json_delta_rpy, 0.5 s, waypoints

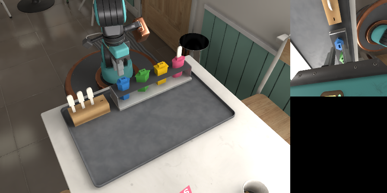R 459 -189 167, 0 1 -100, -100 9 0, 22. Camera 1082 -497 770, -56 38 -73, 57 82 -2

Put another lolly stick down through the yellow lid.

{"arm": {"position": {"x": -11.0, "y": -116.1, "z": 0.3}, "rotation": {"roll": -0.6, "pitch": 0.2, "yaw": -0.1}}}
